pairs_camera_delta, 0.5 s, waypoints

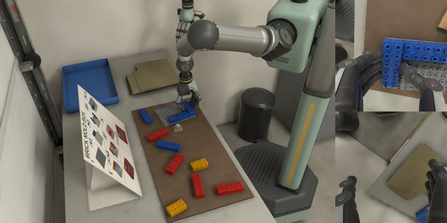R 109 -405 1592, 6 77 64, -52 57 -64, 126, tips 0 -75 145, 23 74 147, 0 74 147, -23 74 147. L 96 -25 1431, 10 77 63, -90 34 -26, 25, tips 0 22 144, 23 -21 147, 0 -21 147, -23 -21 147. Base. Camera 938, -6 -77 -64

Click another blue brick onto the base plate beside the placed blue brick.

R: rotation rx=+0.0 ry=+0.1 rz=-0.1 | L: position x=+0 y=+4 z=+2 rotation rx=+0.1 ry=-0.1 rz=+0.0 grip=-15 thumb thumb_x=+0 thumb_y=-31 thumb_z=-15 index index_x=+0 index_y=+19 index_z=-7 middle middle_x=+0 middle_y=+19 middle_z=-7 ring ring_x=+0 ring_y=+19 ring_z=-7 | base forward=+0 left=+0 turn_left=+0.0
